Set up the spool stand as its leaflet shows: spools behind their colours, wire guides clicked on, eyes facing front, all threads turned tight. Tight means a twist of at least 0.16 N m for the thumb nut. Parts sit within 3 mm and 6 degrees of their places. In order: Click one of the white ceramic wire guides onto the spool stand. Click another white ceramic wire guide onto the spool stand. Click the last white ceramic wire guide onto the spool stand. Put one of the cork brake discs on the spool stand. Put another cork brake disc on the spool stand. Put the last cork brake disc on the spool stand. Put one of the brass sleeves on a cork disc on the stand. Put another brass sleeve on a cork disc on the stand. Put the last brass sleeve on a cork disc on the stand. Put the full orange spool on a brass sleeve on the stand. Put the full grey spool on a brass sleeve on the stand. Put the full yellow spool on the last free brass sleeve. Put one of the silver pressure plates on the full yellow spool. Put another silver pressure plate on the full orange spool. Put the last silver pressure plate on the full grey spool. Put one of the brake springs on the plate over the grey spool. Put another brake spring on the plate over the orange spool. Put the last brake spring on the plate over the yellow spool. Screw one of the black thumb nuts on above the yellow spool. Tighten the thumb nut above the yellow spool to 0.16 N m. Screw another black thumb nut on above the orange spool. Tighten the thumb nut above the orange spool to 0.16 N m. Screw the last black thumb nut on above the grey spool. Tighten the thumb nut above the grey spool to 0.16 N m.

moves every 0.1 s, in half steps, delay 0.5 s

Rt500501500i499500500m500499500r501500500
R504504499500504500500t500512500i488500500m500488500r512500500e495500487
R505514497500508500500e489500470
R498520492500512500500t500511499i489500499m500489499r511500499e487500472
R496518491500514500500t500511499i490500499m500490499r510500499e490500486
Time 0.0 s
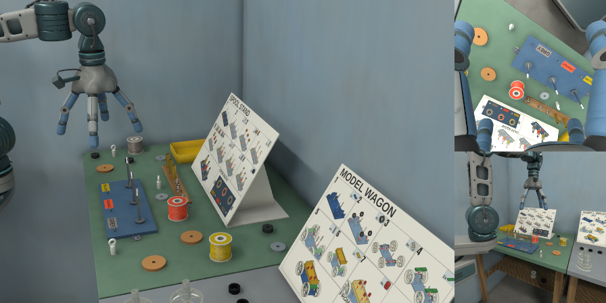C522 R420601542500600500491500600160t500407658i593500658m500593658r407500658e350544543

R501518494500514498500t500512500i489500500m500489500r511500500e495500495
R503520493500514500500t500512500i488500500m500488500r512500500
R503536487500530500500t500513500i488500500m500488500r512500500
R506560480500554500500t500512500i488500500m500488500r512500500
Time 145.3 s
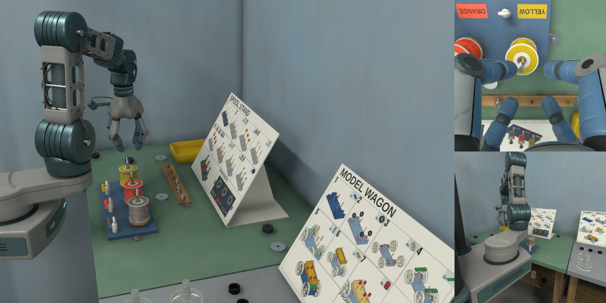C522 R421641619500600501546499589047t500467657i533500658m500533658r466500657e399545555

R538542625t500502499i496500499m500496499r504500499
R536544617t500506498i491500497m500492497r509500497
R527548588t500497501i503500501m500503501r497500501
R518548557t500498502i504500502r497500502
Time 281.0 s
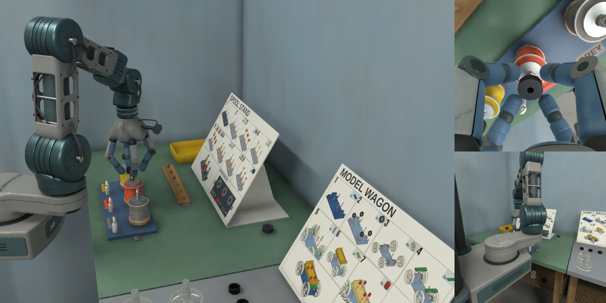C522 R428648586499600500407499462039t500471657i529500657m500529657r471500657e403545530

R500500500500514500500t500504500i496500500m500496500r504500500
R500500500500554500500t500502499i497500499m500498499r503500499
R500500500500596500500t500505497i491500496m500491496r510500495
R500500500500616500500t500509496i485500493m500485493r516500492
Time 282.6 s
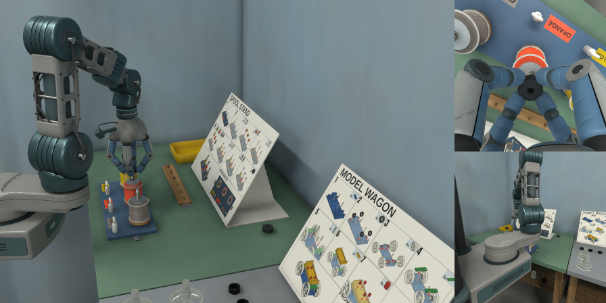C522 R428648586500600500506500600025t500478656i522500656m500522656r478500657e402544531

R500498500502620500500
R500498500500620500500
R500498500500620500500
R500498500500620500500
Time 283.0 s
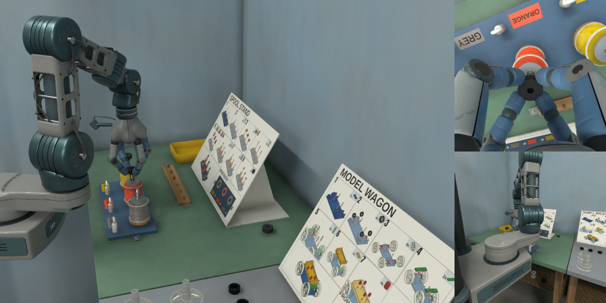C522 R428648586500600500581500559025t500478656i522500656m500522656r478500657e402544531

R500498500500620500500
R502498500500620500500
R502498500500620500500
R500498500500620500500
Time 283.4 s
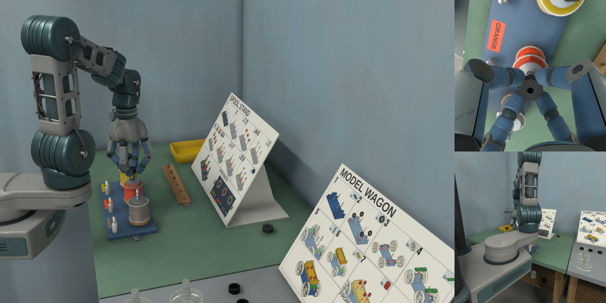C522 R428648586500600500597500475025t500478656i522500656m500522656r478500657e401544532

R500498500500612498500
R500498500500572498500
R500498500500528500500e503500497
hold
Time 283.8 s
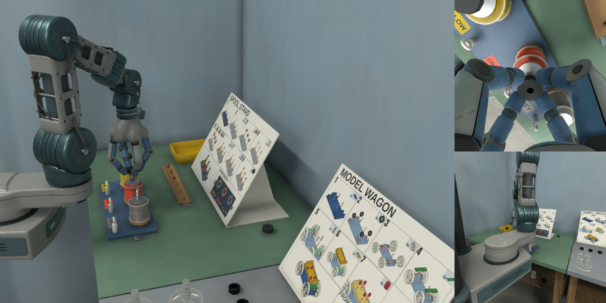C522 R428648586500600500542500409025t500478656i522500656m500522656r478500657e399544533

hold
hold
hold
hold
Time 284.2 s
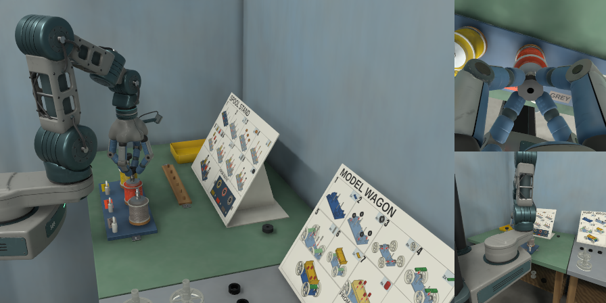C522 R428648586500600500479500402025t500478656i522500656m500522656r478500657e397544534

hold
R501496498
hold
hold
Rt500506498i489500495m500490496r511500495
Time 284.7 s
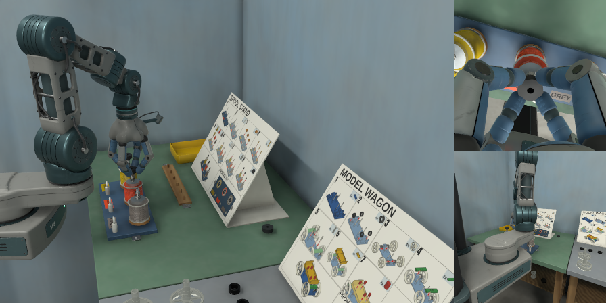C522 R428648586500600500479500402025t500478656i522500656m500522656r478500657e398544533

R500496500500496500500t500501500i501500500m500501500r500500499
R500496500500490500500t500498500i502500500m500502500r498500500
R500498498500476500500t500497500i503500500m500503500r497500500
R500498498500440500500
R500500500500404500500i502500500
R500500500500388500500t500498500i502500500m500502500r497500500
R500500500500384500500t500497500i503500500r497500500
R500500500500384500500t500497501i503500501m500502501
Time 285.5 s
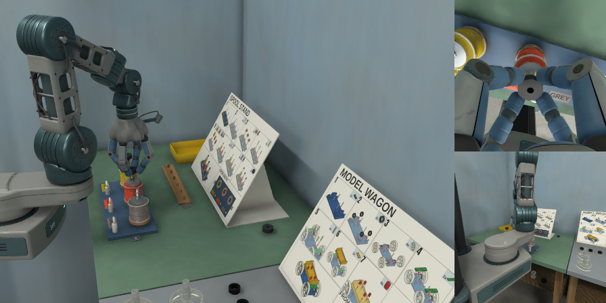C522 R428648586500600500482500402029t500477656i524500657m500524657r476500657e398544533

R500500500500384500500m500502501
R500500500500386500500
R500500500500384500500r499500500
R500500500500384500500m500501500
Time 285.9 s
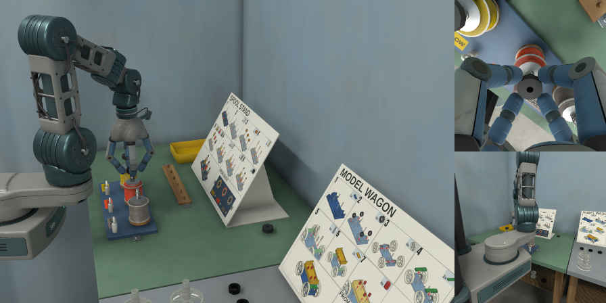C522 R428648586500600500541500409033t500474656i526500657m500526657r474500657e399544532

R500500500500384500500
R500500500500384500500
R500500500500384500500
R500500500500386500500
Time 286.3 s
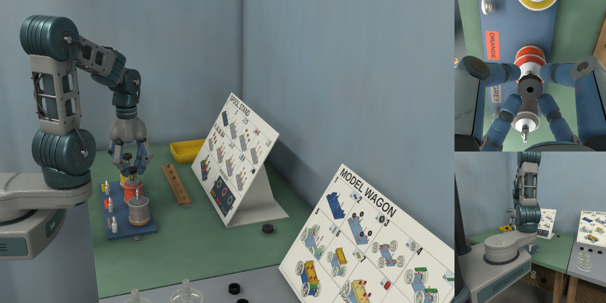C522 R428648586500600500595500470039t500471657i529500657m500528657r471500657e400544532

R500500500500386500500
R500500498498384500500
R500500498498384500500
R500498500500384500500
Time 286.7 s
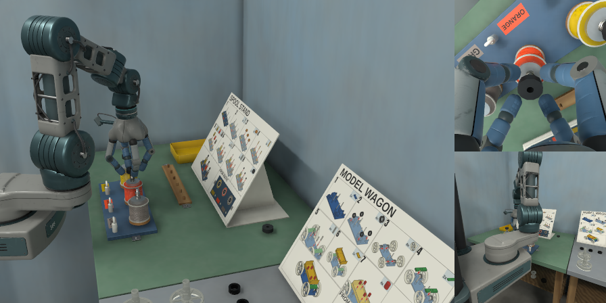C522 R428648586501600500585499552039t500471657i529500657m500529657r471500657e401544531

R500498502500384500500
R500500500500384500500
R500500500500384500500
R500500500500384500500
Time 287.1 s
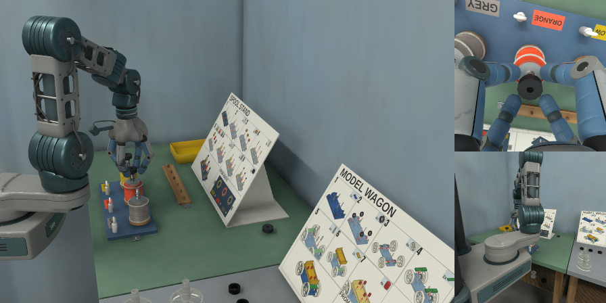C522 R428648586500600500517500599040t500471657i529500657m500529657r471500657e402544530

R500500500500386500500
R500500500500386500500
R500500500502384500500
R500500500502384500500
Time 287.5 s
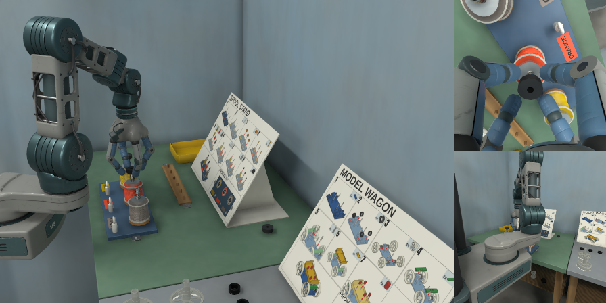C522 R428648586500600500437500578040t500471657i529500657m500529657r471500657e403545530

R500500500500392500500
R500500500500432500500
R500500500500474500500
hold
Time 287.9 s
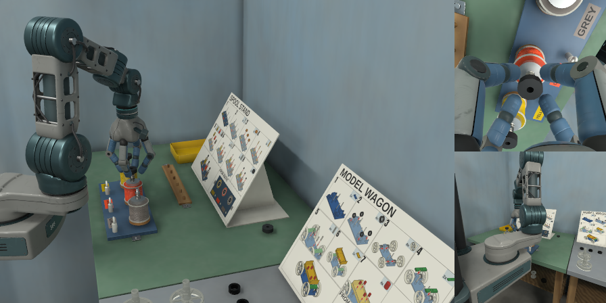C522 R428648586500600500400500505040t500471657i529500657m500529657r471500657e403545530

hold
hold
hold
hold
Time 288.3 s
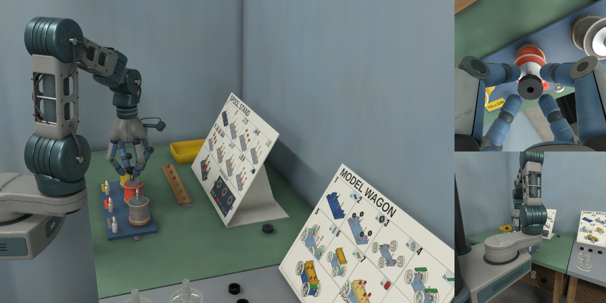C522 R428648586500600500422500438040t500471657i529500657m500529657r471500657e403545530

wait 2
Rt500505500i495500500m500495500r504500500
R500502500500502500500
R500502500500504500500t500505500i495500500m500495500r504500500
R500500498500514500500t500503500i496500500m500496500r504500500
R500498498500554500500t500501500i499500500m500499500r501500500
R500500500500594500500t500506497i490500496m500491496r509500497
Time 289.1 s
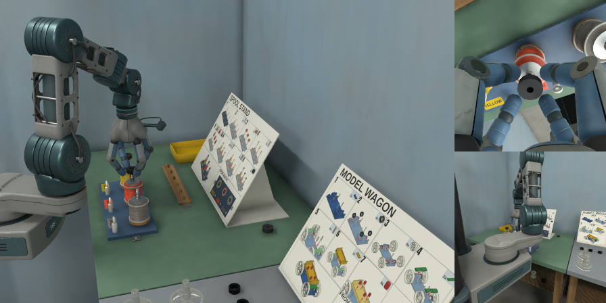C522 R428648586500600500423500437039t500471657i529500657m500529657r471500657e403545530

R500500500500616500500t500512494i482500491m500483491r517500492
R500500500500620500500t500514493i480500489m500480489r519500490
R500498500500620500500i480500489m500480490r519500490
R500498500500620500500t500514493i479500489m500479489r520500489
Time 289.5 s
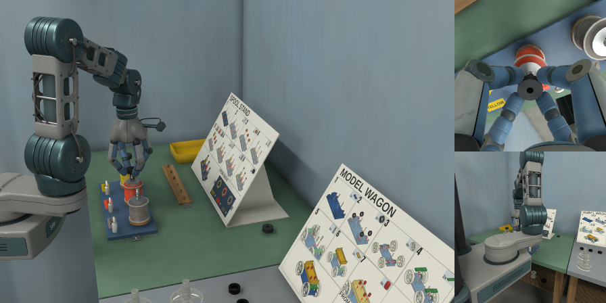C522 R428648586500600500417500444029t500476658i524500658m500524658r475500657e403545530

R500498500500620500500
R500498500500620500500
R502498500498620500500
R502498500498620500500e504500499
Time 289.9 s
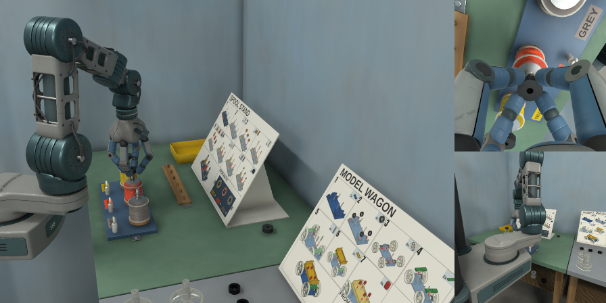C522 R428649586500600500403500524025t500478656i521500656m500522656r478500656e403545530

R502498500500620500500
R501498498502620500500
R500498500500622500500
R500498500500622500500
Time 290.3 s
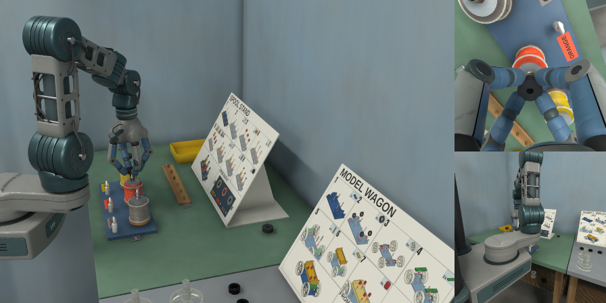C522 R428649586500600500456500590025t500478656i521500656m500522656r478500656e402544530

R501498498500620500500
R501498498500620500500
R500498498500620500500
R500498498500620500500
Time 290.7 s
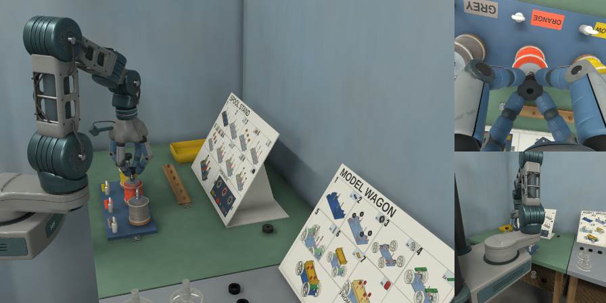C522 R428649586500600500541500591025t500478656i521500657m500522656r478500656e402544531

R500498498500620500500
R500498498500620500500
R500498498500620500500
R500498498500620500500
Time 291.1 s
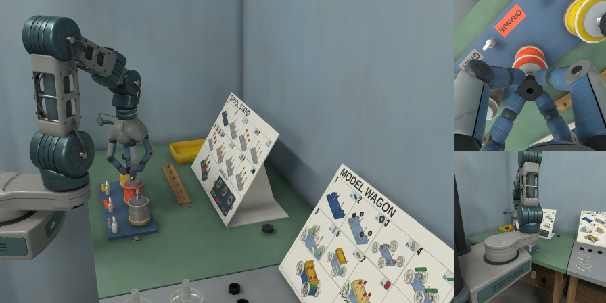C522 R428649586500600500597500526025t500478656i521500657m500522656r478500656e402544531

R500498498500620500500
R500498498500612500500
R500498498500572500500e500500498
hold
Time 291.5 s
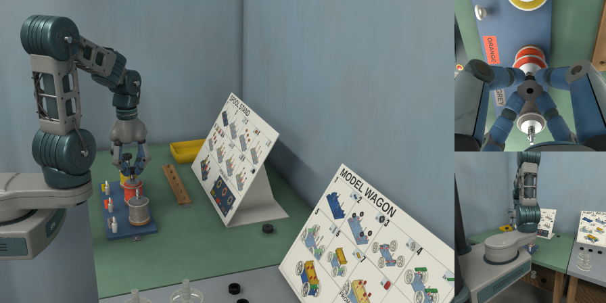C522 R428649586500600500581500442025t500478656i521500657m500522656r478500656e400544532

hold
hold
R500500500500500500500
hold
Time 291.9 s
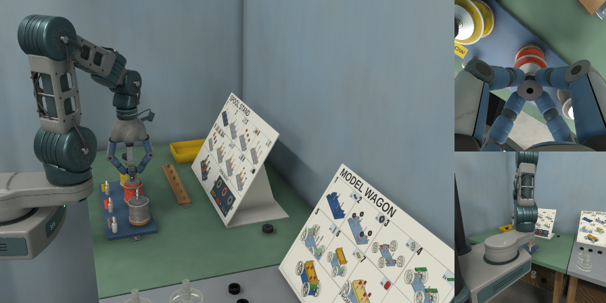C522 R428649586500600500513500401024t500478656i521500657m500522656r478500656e398544533

hold
hold
R500498500500498500500t500508496i487499493m500487494r512499494
R500498500500496500500t500501499i498500499m500498499r502500499
R500498500500488500500t500498500i502500500m500502500r498500500
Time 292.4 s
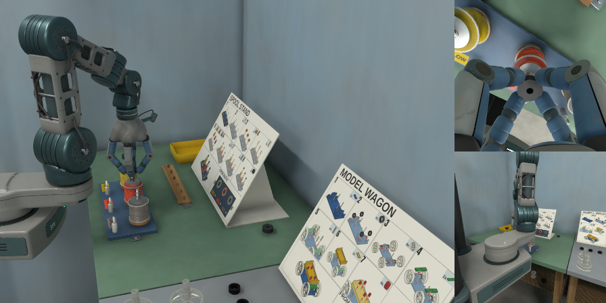C522 R428649586500600500508500400024t500478656i521500656m500521656r478500656e399544533

R500498500500476500500t500497500i504500500m500504500r497500500
R500498500500438500500t500497500r497500500
R500498498500402500500
R500500498500384500500t500498500i503500500m500503500r498500500
R500500500500380500500t500498501i503500501m500503501r498500501
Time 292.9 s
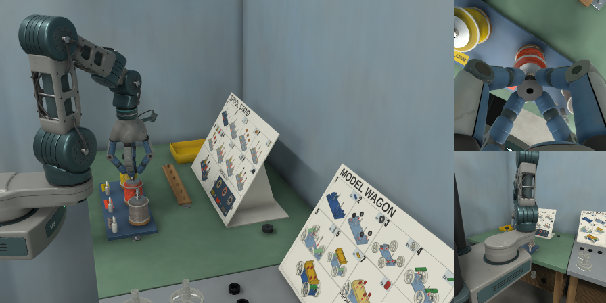C522 R428649586500600500509500400026t500477656i522500657m500522656r477500656e399544533

R500500500500378500500t500498501i503500501r498500501
R500500500500378500500t500498501m500502501r498500501
R500500500500380500500
R500500500500380500500
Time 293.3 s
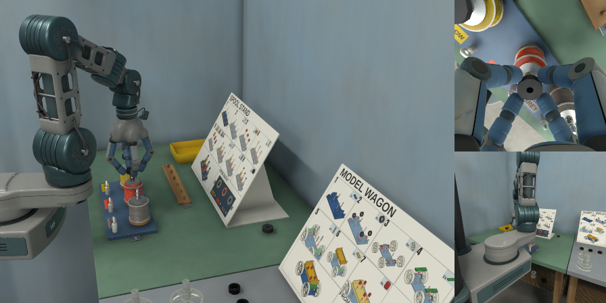C522 R428648586500600500550500413033t500474656i526500657m500526656r474500656e400544532

R500500500500378502500r499500500
R500500500500378500500
R500500500500380500500
R500500500500380500500
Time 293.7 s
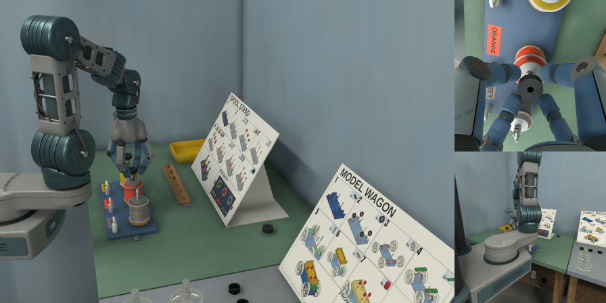C522 R428648586501600500599499484038t500472657i529500657m500528657r472500657e401544531

R500500500500380500500
R500500500500380500500
R500500500500380500500
R500500500500380498500
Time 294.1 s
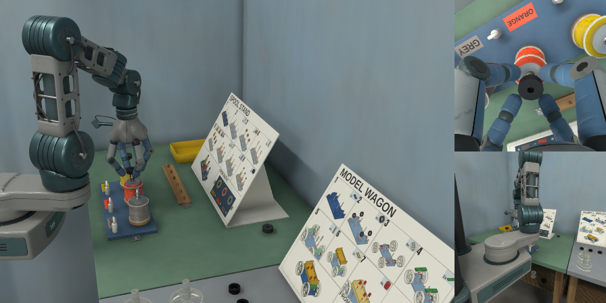C522 R428649586500600500575500566039t500471658i529500657m500529657r471500657e402544531

R500500500500378498500
R500498500500378500500
R500500500500380500500
R500500500500380500500
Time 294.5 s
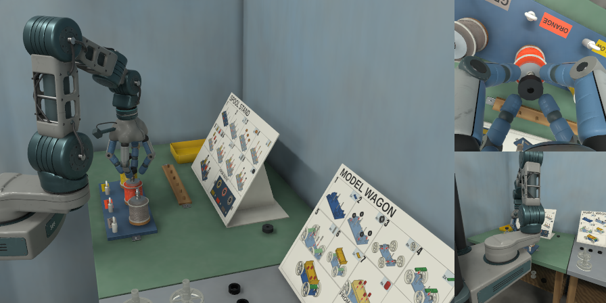C522 R428649586500600500496499600039t500471658i529500657m500529657r471500657e402544531

R500500500500380500500
R500500500500380500500
R500500500500378500500
R500500500502386500500
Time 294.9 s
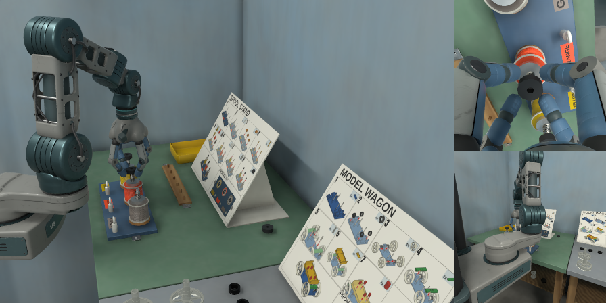C522 R428648586500600500420500560039t500471658i529500657m500529657r471500657e403545530

R500500500502428500500
hold
hold
hold
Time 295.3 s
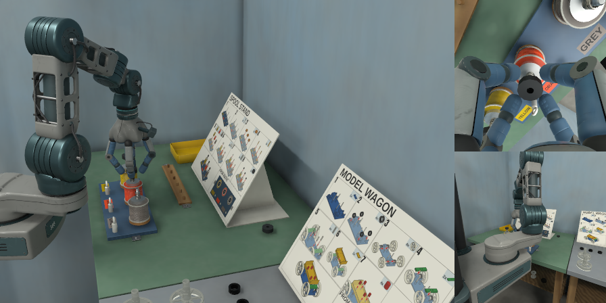C522 R428649586499600500403499476039t500471658i529500657m500529657r471500657e403545530

Rt500505500i495500500m500495500r505500500
hold
R500500500500504500500t500505500i495500500m500495500r505500500
R500500500500514500500t500501499i498500499m500498499r501500499
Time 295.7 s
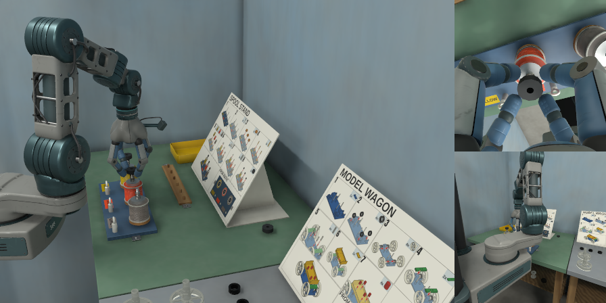C522 R428649586500600500429500429039t500471658i529500657m500529657r471500657e403545530

R500500498500554500500t500506498i492500497m500492497r508500497
R500500498500596500500t500511495i483500492m500483492r517500492
R500498500498616500500t500516492i477500488m500476488r524500488
R500498500498620500500
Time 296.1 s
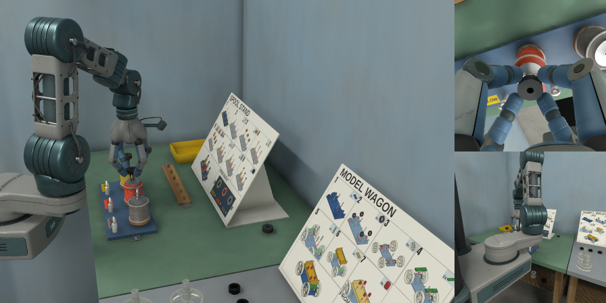C522 R428649586500600500429500430031t500475658i525500658m500525658r475500657e403545530

R500498500500620500500m500478488
R500498500500620500500t500514493
R500498500500620500500
R500498500500620500500
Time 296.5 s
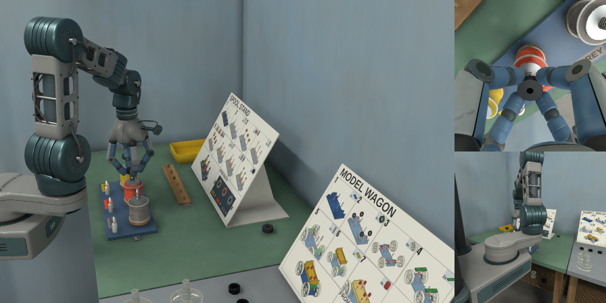C522 R428649586500600500404500471027t500477657i522500657m500523657r477500657e403545530

R500498500500620500500
R500498500500620500500e504502499
R500498500498620500500
R502498500500620500500
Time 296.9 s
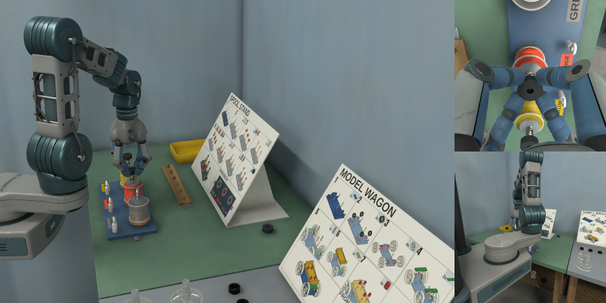C522 R428649586500600500417500555026t500478656i522500657m500523657r477500657e403545531

R500498500500620500500
R500498500500620500500
R502498500500620500500
R501498498500620500500
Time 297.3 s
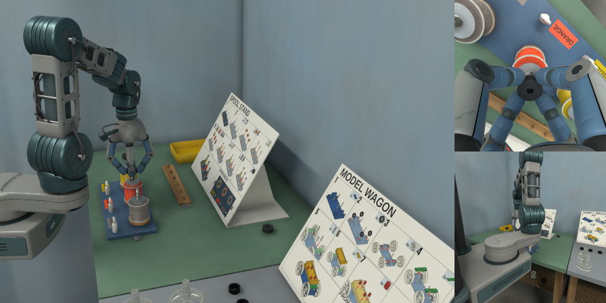C522 R428649586500600500489500599026t500478656i522500657m500523657r477500657e403544530

R500498498502620500500
R500498498500620500500
R500498498500620500500
R500498498500620500500
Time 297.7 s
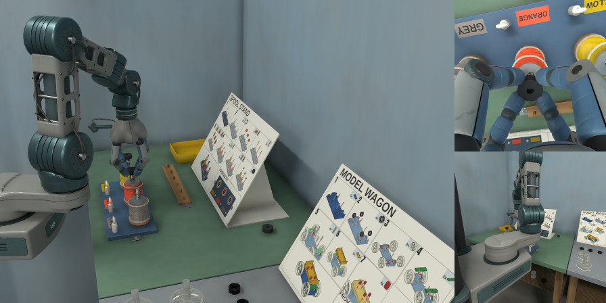C522 R428649586500600500570500572026t500477656i522500657m500523657r477500657e402544531

R500498498500620500500
R500498498500620500500
R500498498500620500500
R500498498500612500500
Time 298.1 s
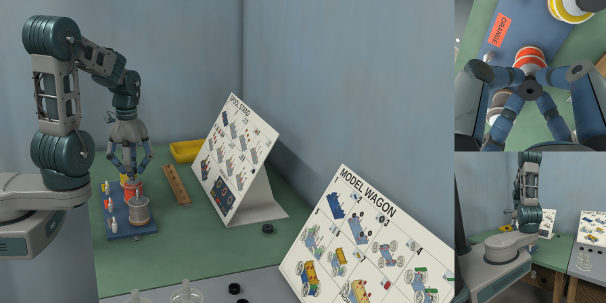C522 R428649586500600500600500492026t500478656i522500657m500523657r477500657e401544532

R500498498500572500500
R500498498500528500500
hold
hold
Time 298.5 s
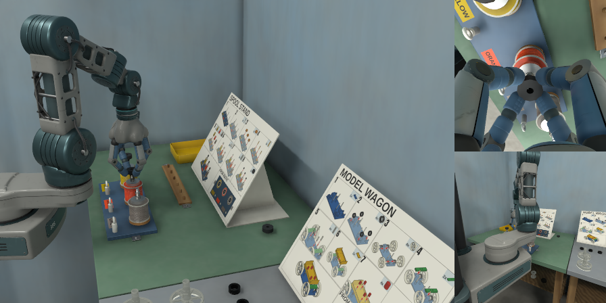C522 R428649586500600500558500418026t500477656i522500657m500523657r477500657e400544533

Rt500511496i483500492m500483492r517500492
R500498500500496500500t500504499i494500498m500494498r506500498
R500498500500488500500t500499500i501500500m500501500r499500500
R500498500500474500500t500497500i503500500m500503500r497500500
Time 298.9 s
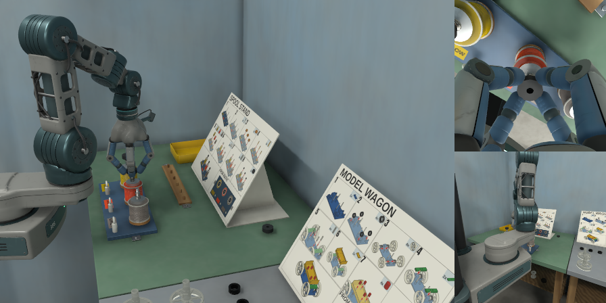C522 R428649586500600500517500402026t500477656i522500657m500522657r477500657e399544533

R500500498500438500500t500496499i504500499m500504499r496500499
R500500500500402500500
R500500500500386500500t500498500i503500500m500503500r498500500
R500500500500382500500r498500501
R500500500502382500500t500499501i502500501m500502501
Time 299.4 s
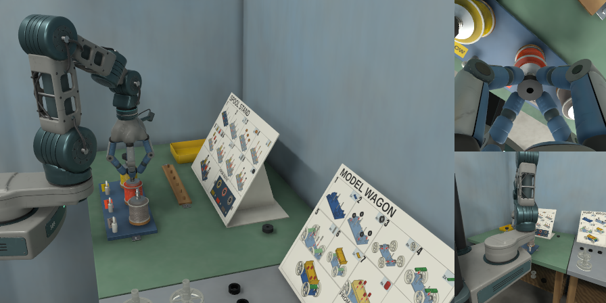C522 R428649586500600500523500403030t500476657i524500657m500524657r475500657e399544533

R500500500500382500500t500499501
R500500500500382500500
R500500500500382500500t500499500
R500498500500382500500
